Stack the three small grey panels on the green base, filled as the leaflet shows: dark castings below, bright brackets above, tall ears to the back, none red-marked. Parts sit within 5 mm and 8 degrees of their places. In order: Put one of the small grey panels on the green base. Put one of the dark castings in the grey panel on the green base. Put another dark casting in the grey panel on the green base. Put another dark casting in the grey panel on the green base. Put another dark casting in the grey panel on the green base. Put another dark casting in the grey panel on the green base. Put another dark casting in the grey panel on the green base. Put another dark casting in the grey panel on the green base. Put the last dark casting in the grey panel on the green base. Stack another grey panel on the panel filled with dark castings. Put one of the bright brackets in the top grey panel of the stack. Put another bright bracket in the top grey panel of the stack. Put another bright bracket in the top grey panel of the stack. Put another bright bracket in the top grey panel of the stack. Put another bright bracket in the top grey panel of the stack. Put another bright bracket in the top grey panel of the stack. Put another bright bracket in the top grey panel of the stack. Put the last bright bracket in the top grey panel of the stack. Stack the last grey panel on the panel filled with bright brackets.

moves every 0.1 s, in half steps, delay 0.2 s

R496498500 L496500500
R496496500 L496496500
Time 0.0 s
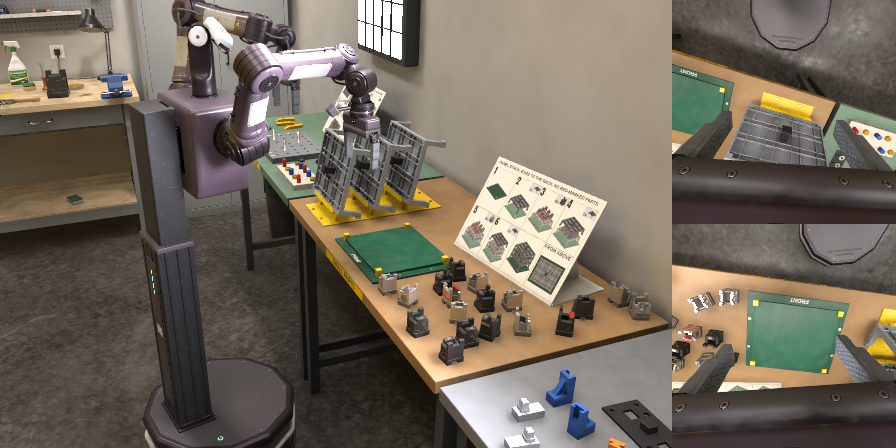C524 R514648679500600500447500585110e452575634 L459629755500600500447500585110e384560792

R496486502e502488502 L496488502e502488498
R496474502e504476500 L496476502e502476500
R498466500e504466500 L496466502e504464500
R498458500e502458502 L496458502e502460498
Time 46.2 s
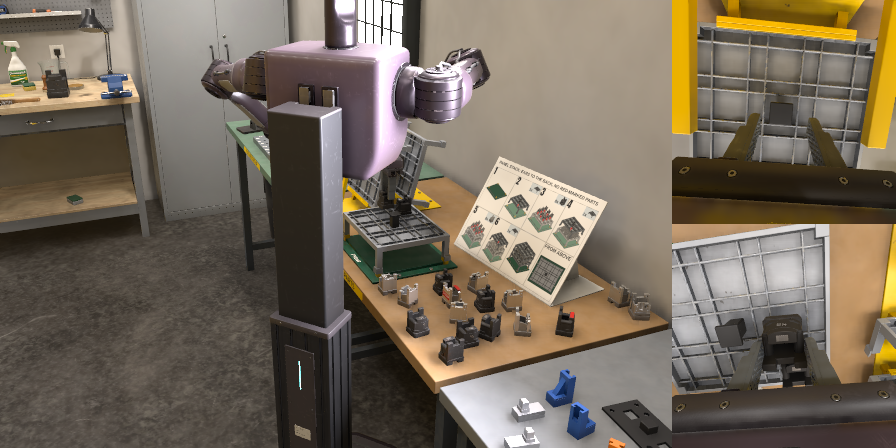C524 R535689719500600500468500595043e581584669 L508683787582548530466500594050e417597719

hold
R502498496
hold
R500498498
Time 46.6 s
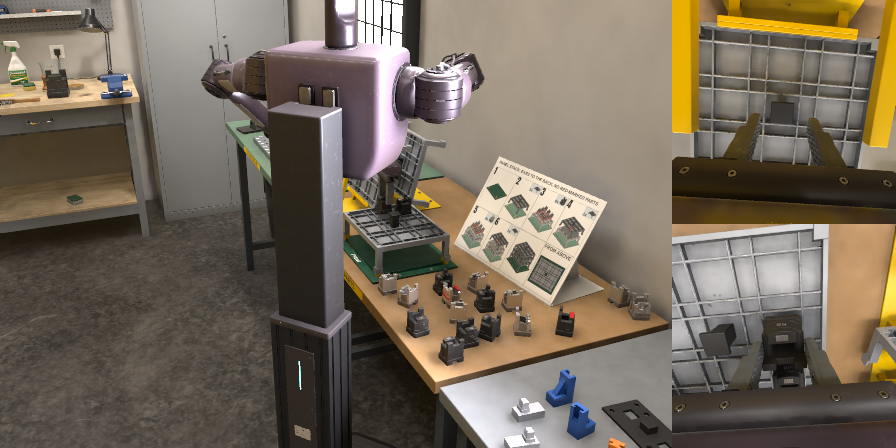C524 R534693720500600500466500594043e577587670 L508683787582549530466500594050e417597719

R500508496
R502520496
R502520496500500500500
R502514496500500500516
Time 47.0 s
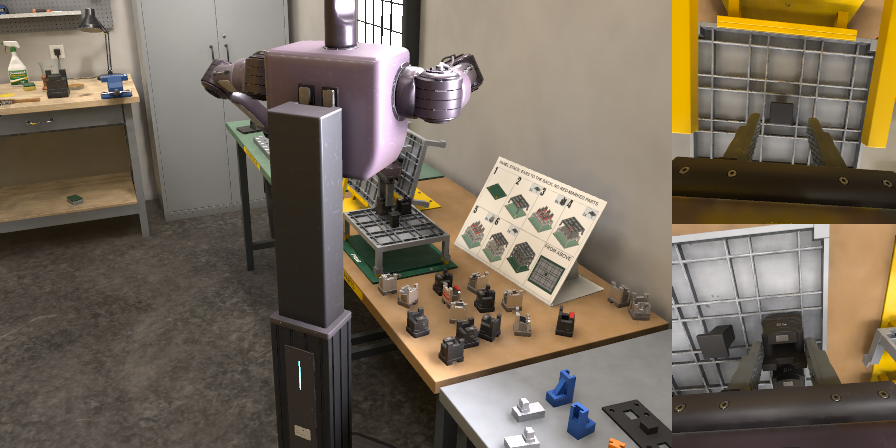C524 R534695720500600500467500594043e577589670 L508683787582548530466500594050e417597719

R500506496
hold
hold
hold
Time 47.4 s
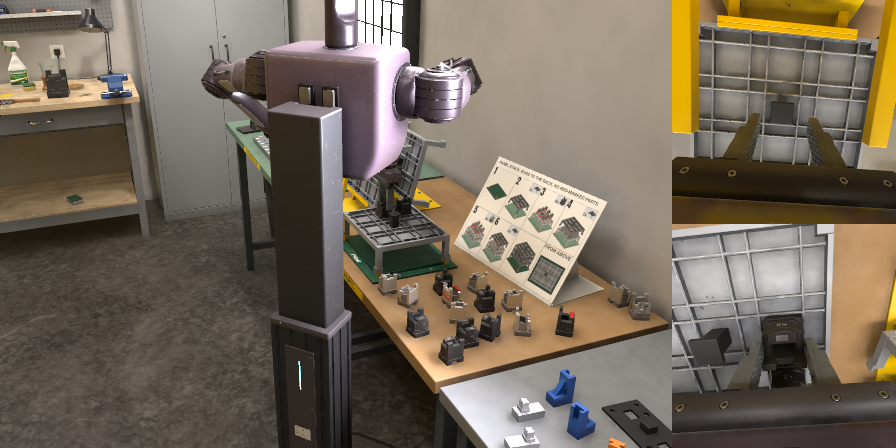C524 R534697720500600500467500594043e576590670 L508683787582548530466500594050e417597719

hold
R502494496
R502478496
R502456494
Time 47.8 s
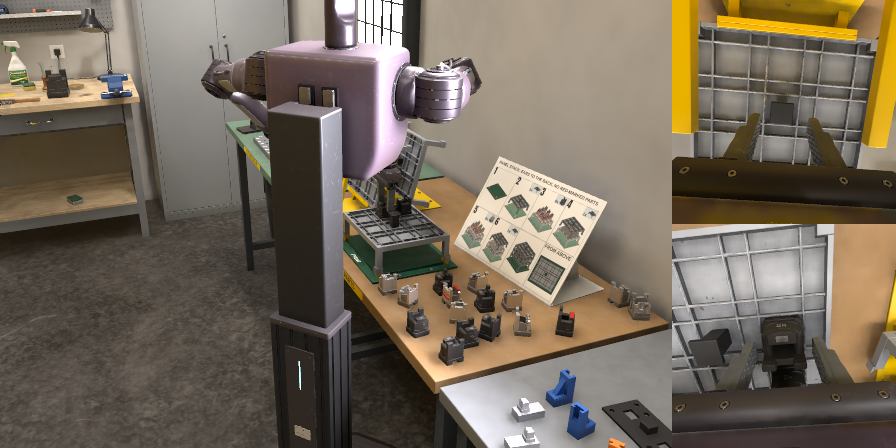C524 R534697720500600500466500594059e576590670 L508683787582548530466500594050e417597719

R507434486500506500500
R512422473500514500500
R526436444498524500500
R540462417498530500500
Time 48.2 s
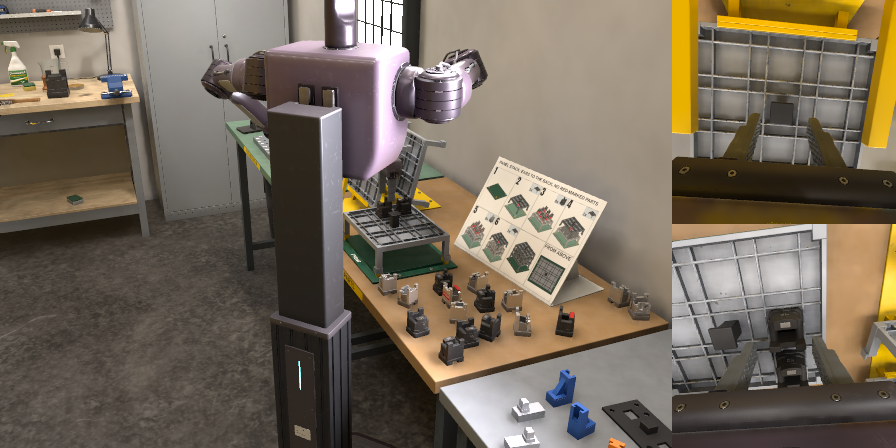C524 R535687718500600501470500595059e579585669 L508683787582548530466500594050e417597719

R552490407500534500500
R556510408500534500500
R556520408498534500500
R556524410498532500500
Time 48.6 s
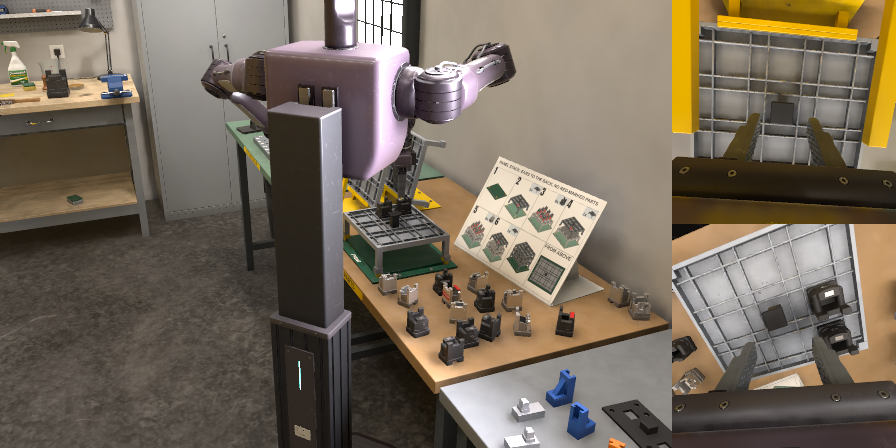C524 R544680702500600501492499600059e595580661 L508683787582548530466500594050e417597719

R556528412500532500500
R556530412500532500500
R556532408500534500500
R550532407500534500500
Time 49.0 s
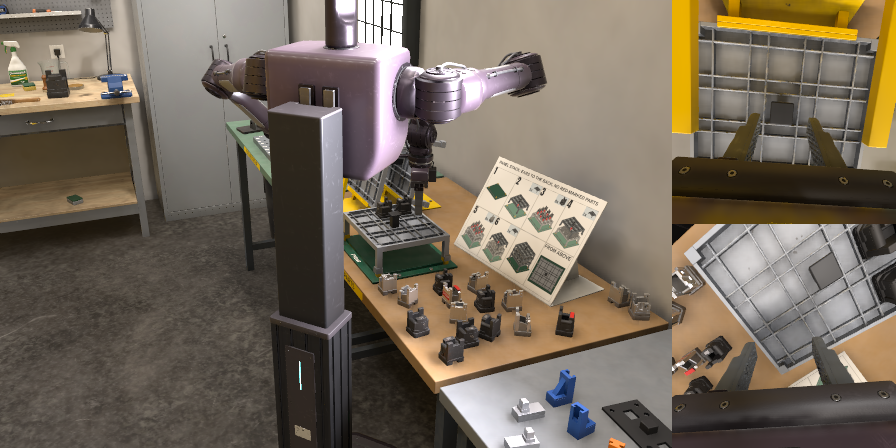C524 R556686682500600500517500598059e610584647 L508683787582548530466500594050e417598719

R541532405500532500500
R533532402498532500500
R521530399498532500500e525514428
R509530398500532500500e522526417
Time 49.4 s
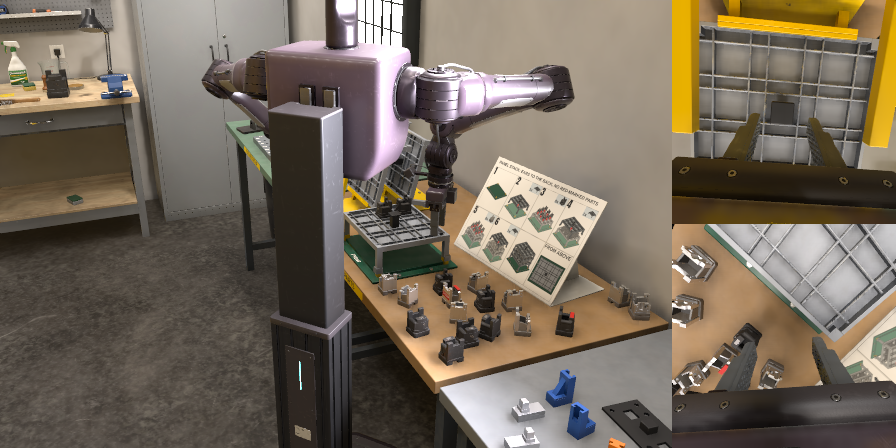C524 R567694660500600500545500589059e622589625 L508683787582548530466500594050e417598719

R495528397500534500500e516538413
R485528395500534500500e508540410
R475526398500532500500e498540418
R465524401500532500500e491540419
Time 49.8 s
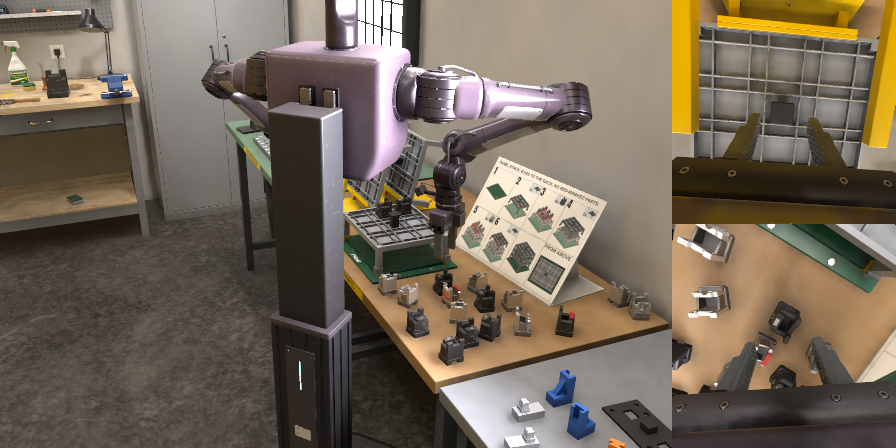C524 R567700640500600500563500577059e625594611 L508683787582548530466500594050e417598719

R456522405500532500500e491532427
R452522409500532500500e487524425
R454520417502528500500e481514423
R459516425502522500500e481504427
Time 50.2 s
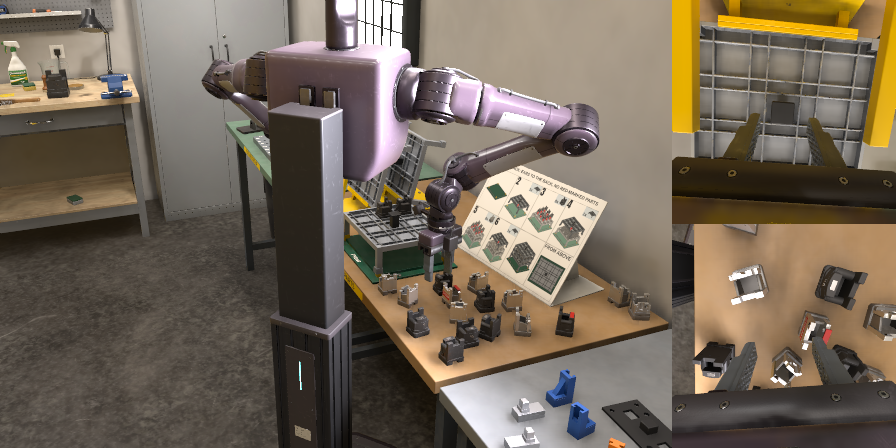C524 R559705619500600500581500559059e625602593 L508683787582549530466500594050e417598719

R463514431500516500500e484502439
R466514438e487506461
R468514442502502500500e488516477
R473512450e489524487
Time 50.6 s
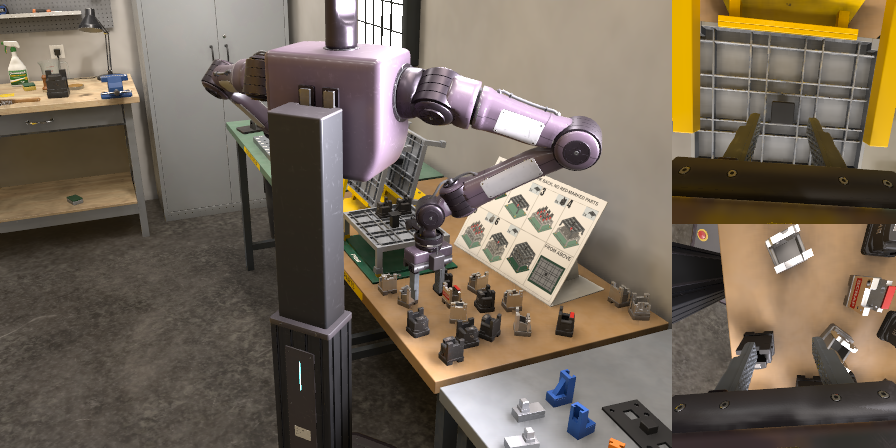C524 R549709601500600499589501546059e620605576 L508683787582548530466500594050e417598719

R481508461e489524491
R487506479e492516493
R495502492
hold
